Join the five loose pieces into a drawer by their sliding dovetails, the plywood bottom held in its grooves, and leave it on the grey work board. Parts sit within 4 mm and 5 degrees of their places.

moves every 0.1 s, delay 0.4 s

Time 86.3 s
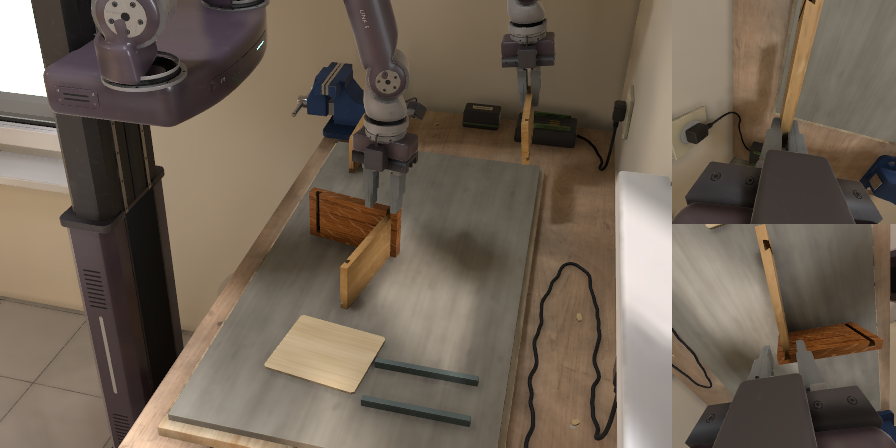C532 R518675543500600500411500545034e489555545 L592663617515599498405515526011e525568628

hold
hold
hold
B498498500
B490490500
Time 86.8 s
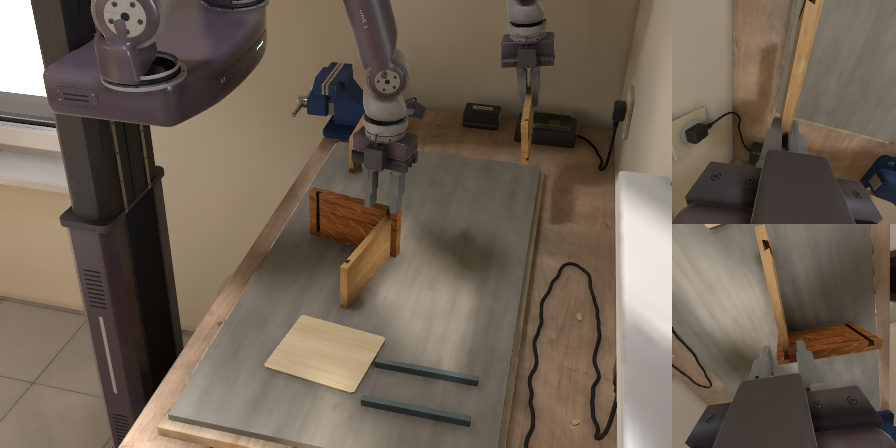C532 R518675543500600500411500545034e489555546 L592663617515599498405515526011e525568628

B479479500
B469469500
B461462500
B457458501
B457458501
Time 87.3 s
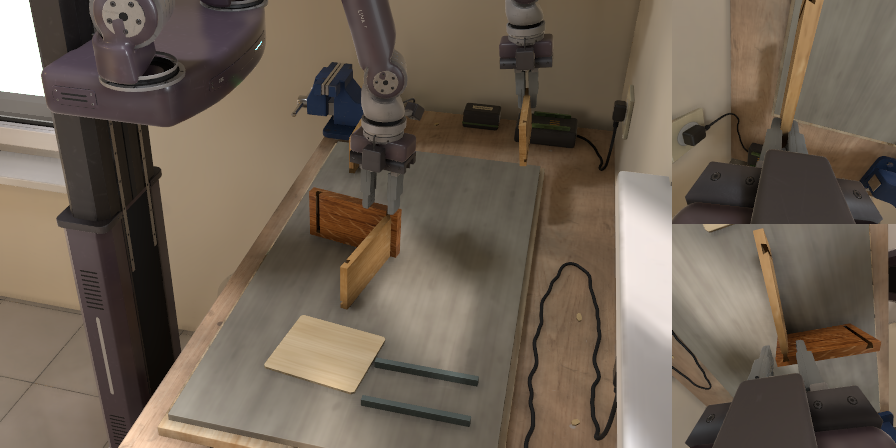C532 R514675542500600499411500545034e484554543 L589664616514599497404514526011e520568625

B460460500
B465466500
B474475500
B485486500
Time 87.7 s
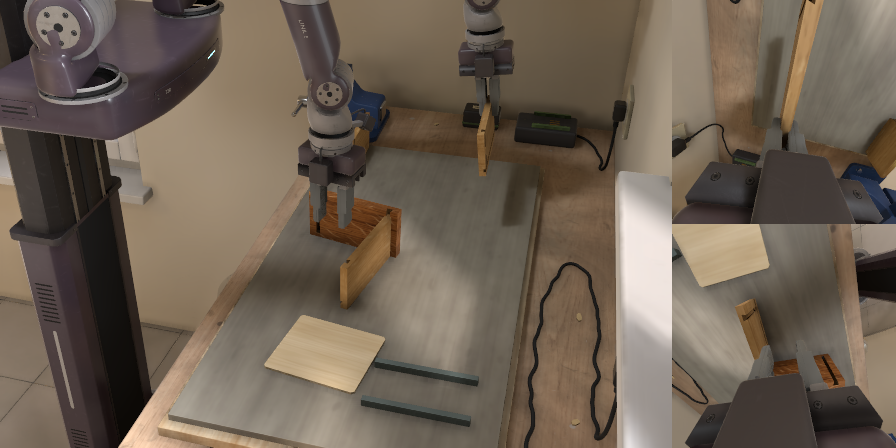C532 R491674529501600500411501545034e463554531 L565662603515599498405515526011e499568614

hold
hold
hold
hold
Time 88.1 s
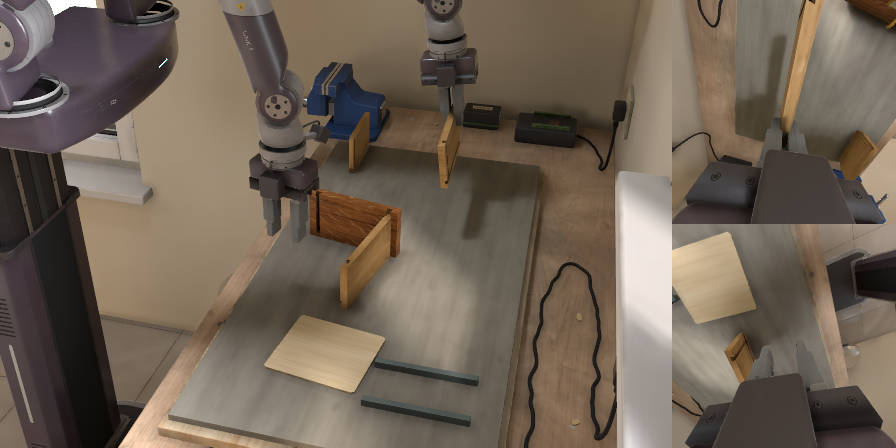C532 R477675521501600500411500545034e449555524 L551662595515599498405515526011e485569606

hold
hold
hold
hold
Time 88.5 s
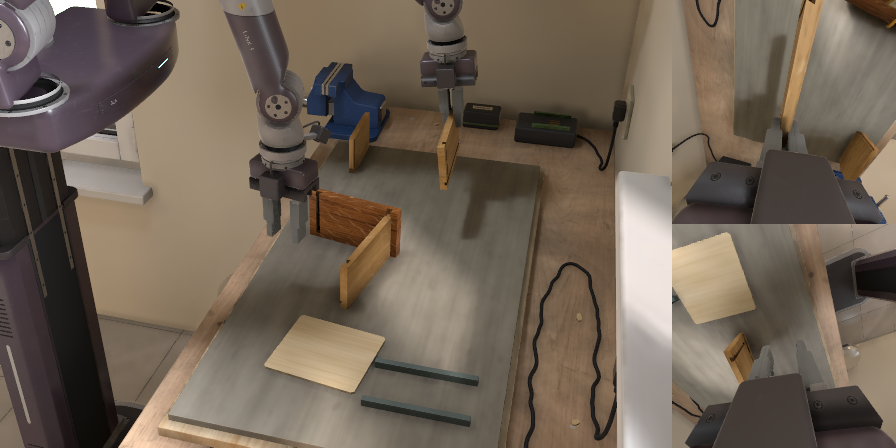C532 R479675522500600500411500545034e449555524 L553664596514599497404514526011e485569606

hold
hold
R500494497500497500500 L490498496500501500500
R501489493500491500540 L479498490500502501500
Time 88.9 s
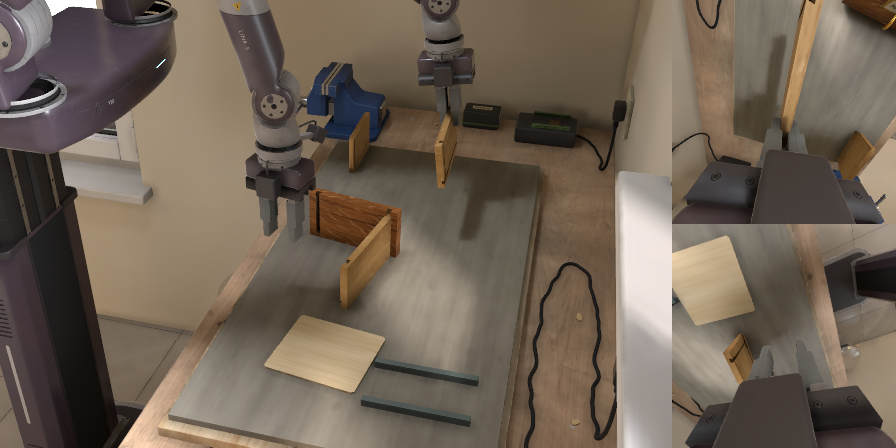C532 R478675522500600500411500545034e449555524 L552663596515599498405515526011e485568606

R504493485500481500540 L465498480501503502500
R508501477500471500540 L453498473501504503500
R512508472500466499524 L446499469501505503500
R513513471500464499500 L443500468501506504500
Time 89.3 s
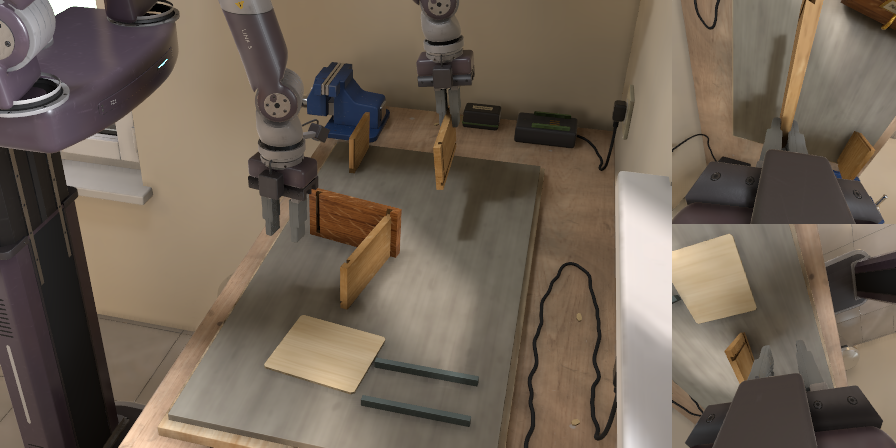C532 R479673521500600500408500540039e448553523 L549663594514599497405514527011e484565605

R512516471500463500500 L442500468502506504500
R512516472500463500500 L442499469501506505500
R512516472500463499500 L442499468501505505500
R512516472499463499500 L443500469501505504500
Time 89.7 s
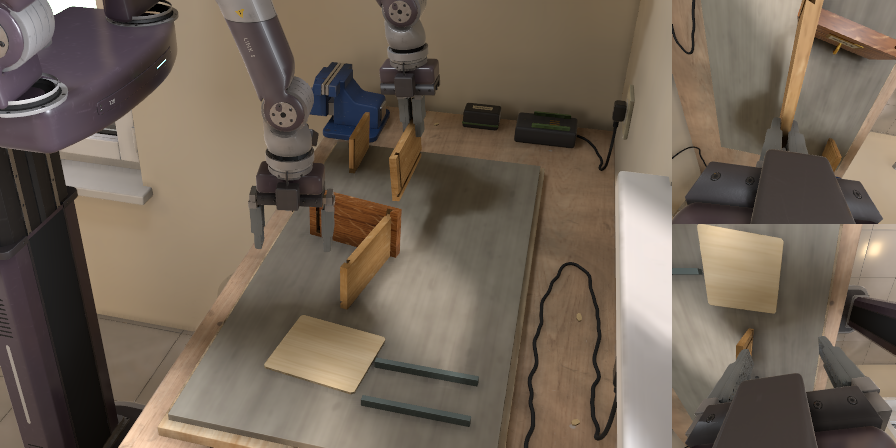C532 R483676510501600500400501495094e451558516 L528663582511599499406511533011e476555597

R512517472499463499500 L444502469501505504500
R512519472499464499500 L448504472500505504500
R511523474500466499500 L461506479500504504500
R510525478500470499500 L476507487
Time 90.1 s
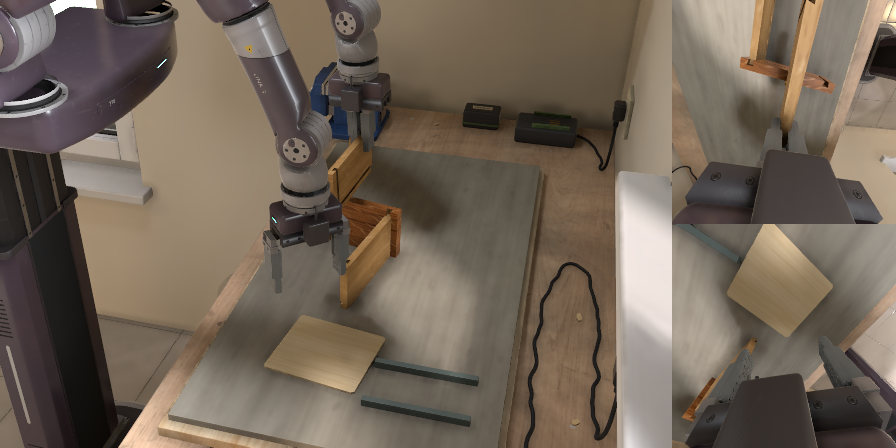C532 R489683498500600501417501445094e453567508 L505663569506600501409505541011e467548587

R507523486499480499500 L489505495
R503519494499490499500
R501510499
R499503501499499500500 L499499502500501500500
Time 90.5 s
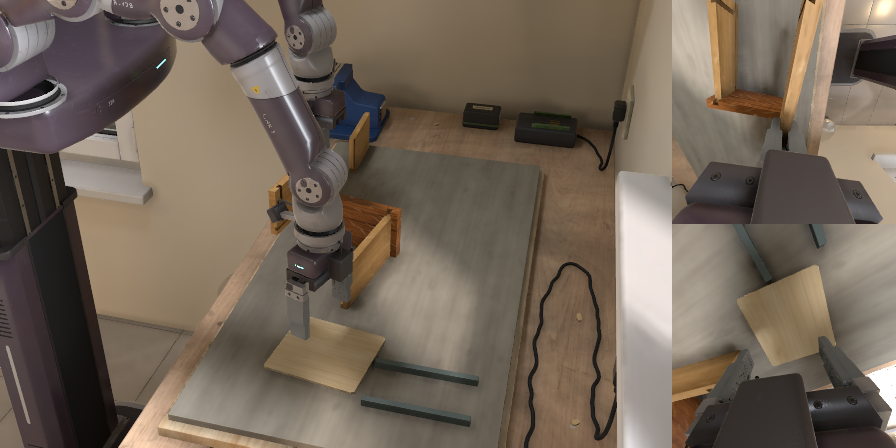C532 R494692487500600501452501412094e455579501 L488666560502600501411501546011e460547579

hold
R499499501
L499499500
hold
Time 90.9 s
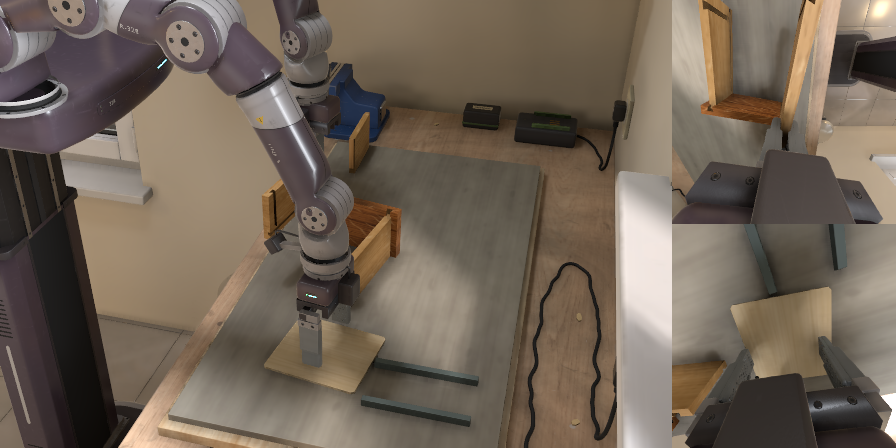C532 R495697485501600500461501408094e456585500 L488667559501600501411500546011e460548579

hold
hold
hold
hold
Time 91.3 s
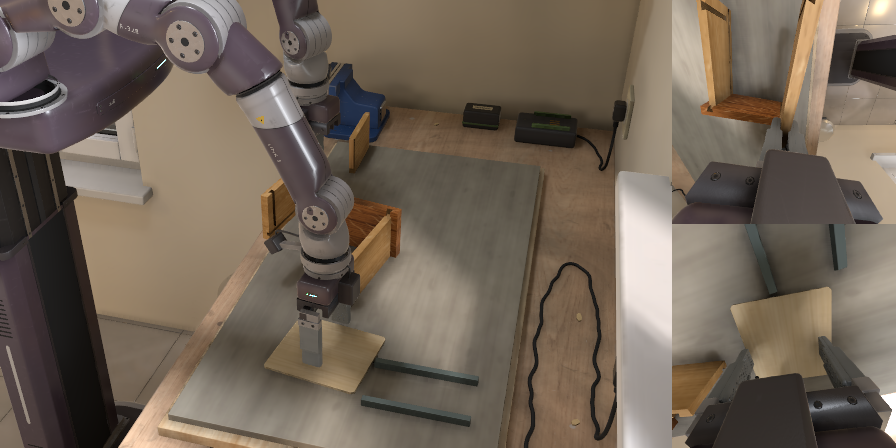C532 R495698485501600500461500408094e456585500 L488667559501600501411500546011e460548579

L499499502
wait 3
L500501500499500500500
L500503500
L500506501
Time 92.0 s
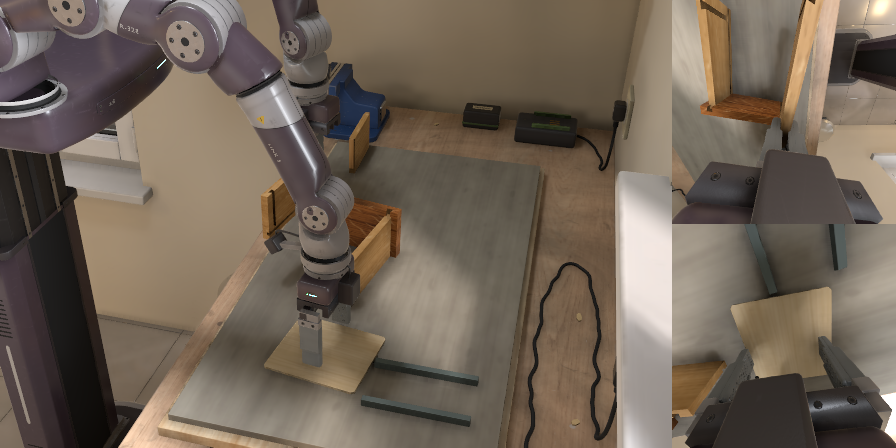C532 R495697485501600500461500408094e456585500 L488667560501600501411500546011e460548579

L500507501
L500506502
L501505502
L500506502
L499506502
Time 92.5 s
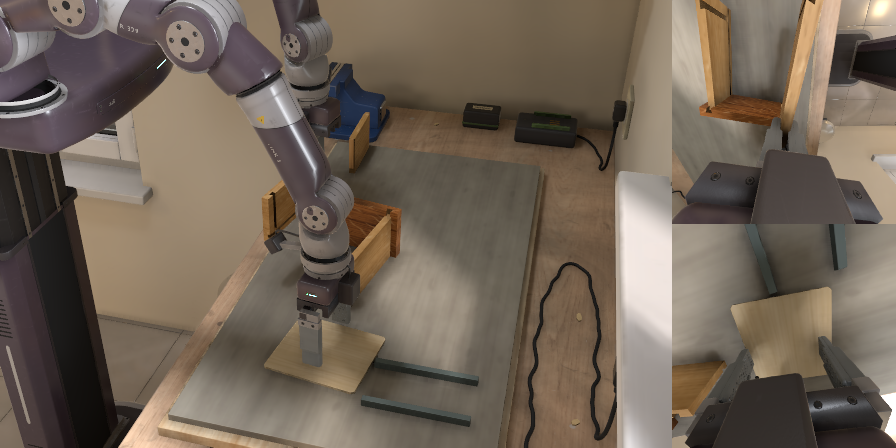C532 R495697485501600500461500408094e456585500 L488669559501600501411500546011e461550578

L499506502
hold
hold
L499503502499500500500
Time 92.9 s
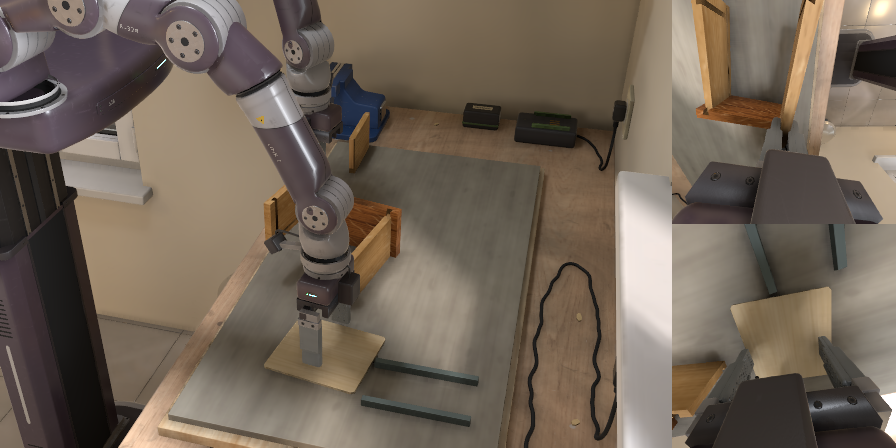C532 R495697485501600500461500408094e456585500 L488671560501600501411501546011e462551578

hold
hold
L499502502
hold
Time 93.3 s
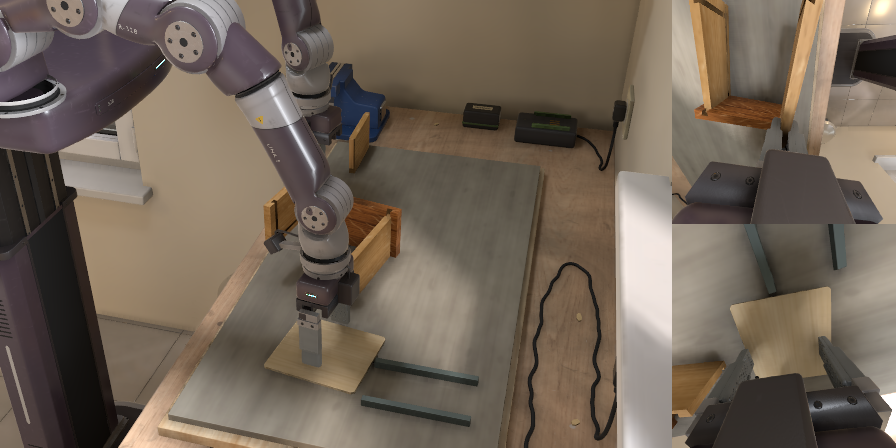C532 R495697485501600500461500408094e456585500 L488671560501600501411501546011e462552578

L498508501
L498515501
L499523501
L499527502
L499529502
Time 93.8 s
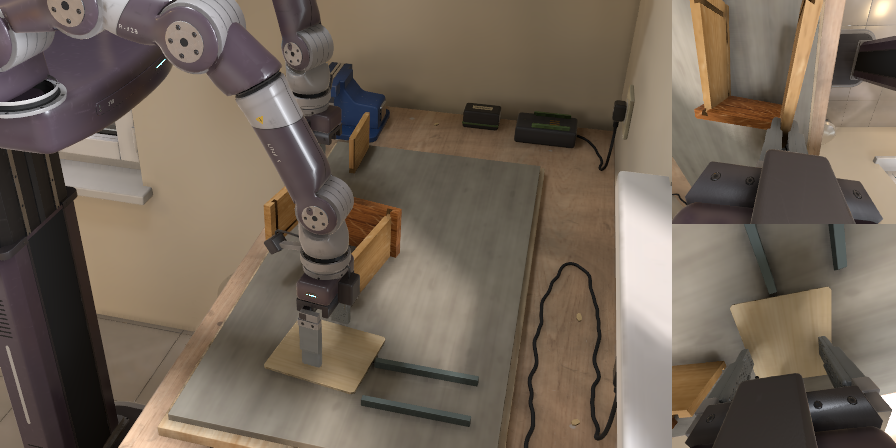C532 R495697485501600500461500408094e456585500 L488672560502600501411501546011e463552578

L499529502
L500526502
L500523502
L500519501
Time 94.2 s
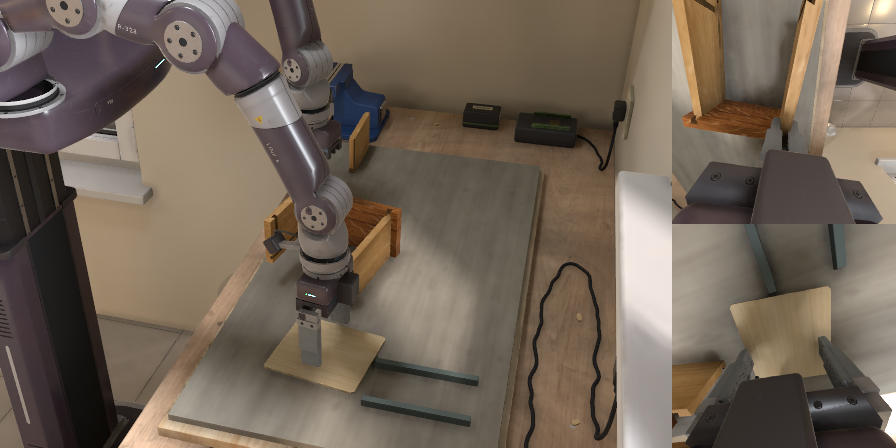C532 R495697485501600500461500408094e456585500 L488680559501600501411501546011e465559576

L500516501
L500513501
L500512501499500500500
hold
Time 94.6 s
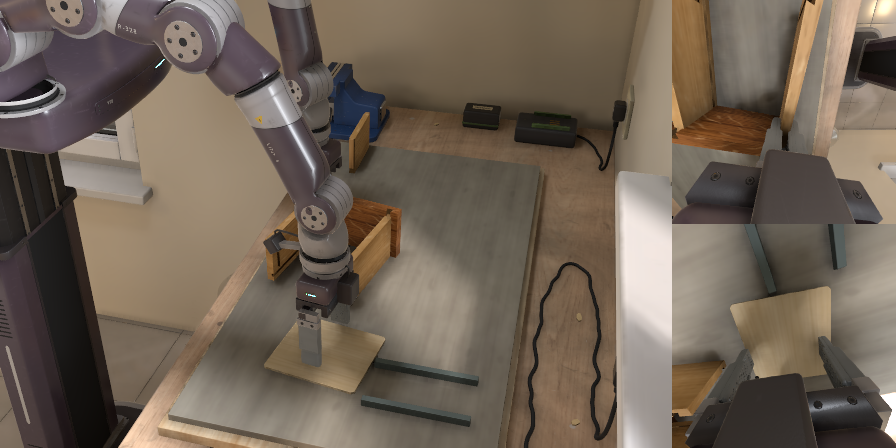C532 R494697485501600500461500408094e456585500 L488688559502600501411501546011e467566574

hold
hold
hold
R498504498 L499505501501500499510
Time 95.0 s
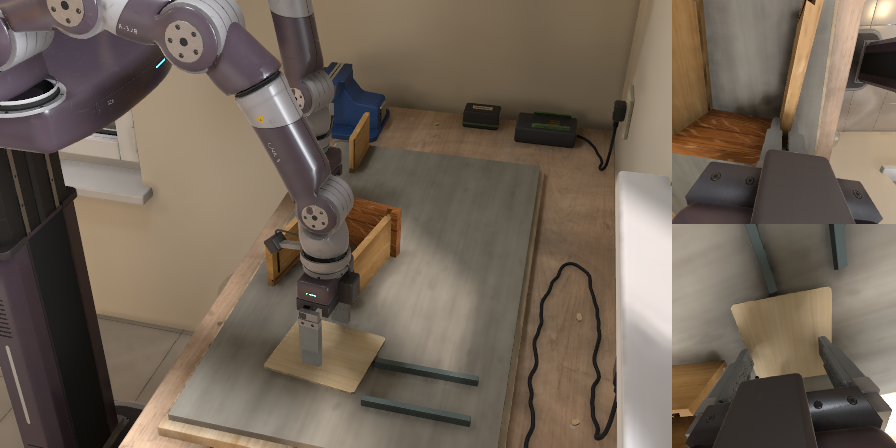C532 R495697485501600500461500408094e456585500 L488690559501600499411501546011e468567574

R496508496500501500500 L499503501501500499523
R496508497 L499502501
R498505499
R498502501
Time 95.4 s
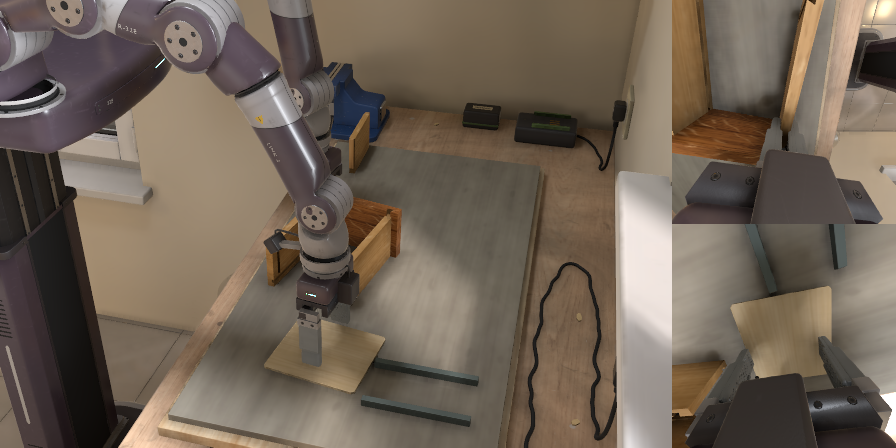C532 R494698485501600500461500408094e456586500 L488690559501600500411501546015e468567574

hold
hold
hold
hold
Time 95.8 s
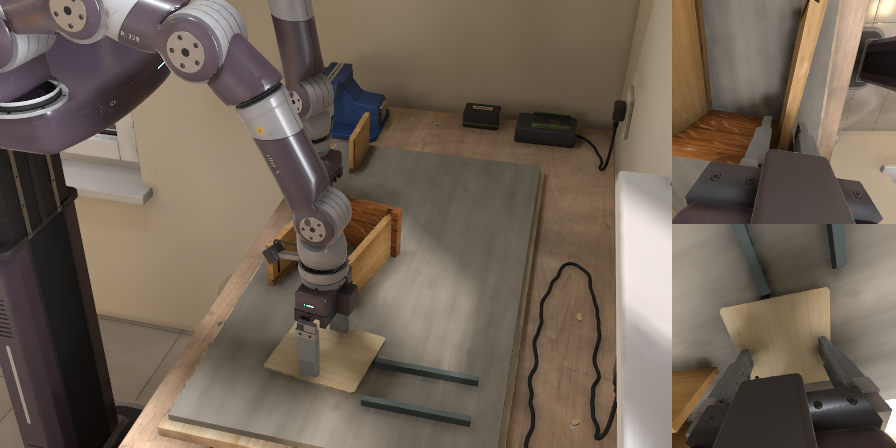C532 R494701484500600500460500408094e456588499 L488691559502600501411501546034e468568573

hold
hold
R499499502
hold
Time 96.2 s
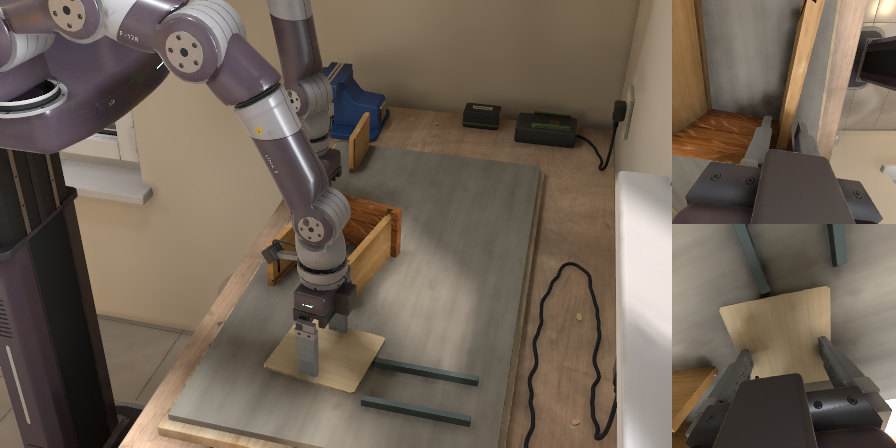C532 R494701484500600500460500408094e456588499 L488691559502600501411501546034e468568573

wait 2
R498501501500498500500
R497503502500495500500
R494505503500490500500
R491504503500485500500
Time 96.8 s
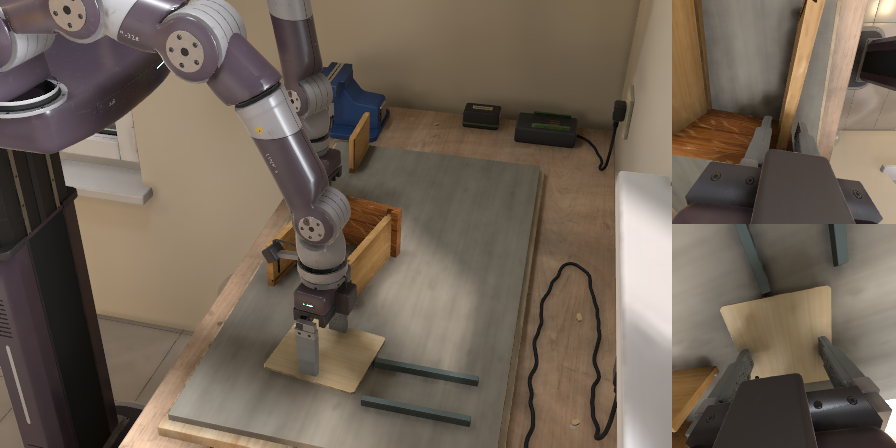C532 R494701484500600500460500408094e456588499 L488691559502600501411501546034e468568573

R489504504500482500500
R489503505500481500500
R488503505500481500500
R487503505500481500500
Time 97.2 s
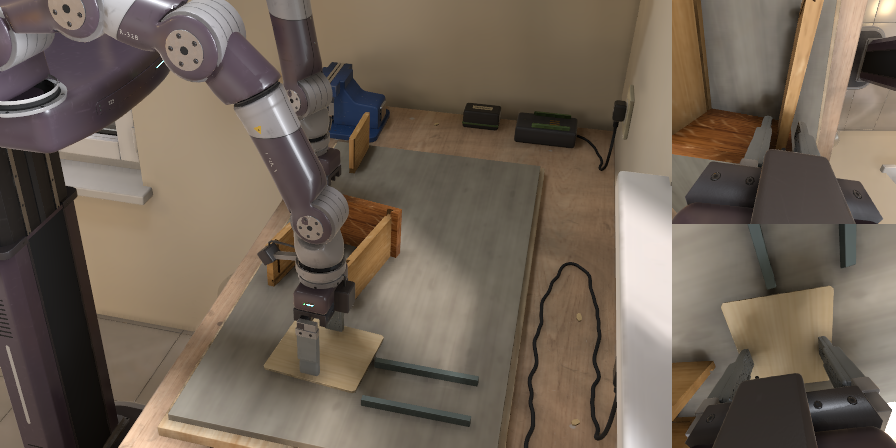C532 R492701485500600500472500404094e456587499 L488691560502600501411502546034e468568573

R487503505500481500500 L499499501
R488503505500481500500
R488503504500481500500
R489503504500481500500
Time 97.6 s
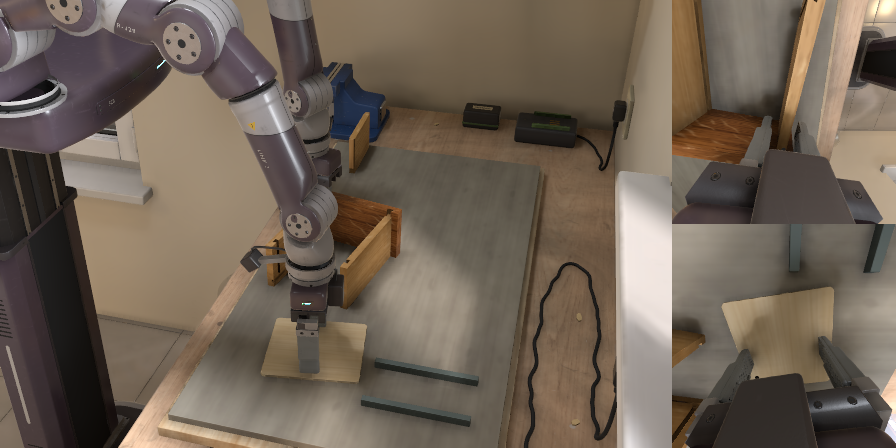C532 R488701486501600500499500400094e455585500 L488691559502600501411501546034e468568573

R489503504500481501500
R488503505500481501500
R488503505500481500500
R488503505500481500500
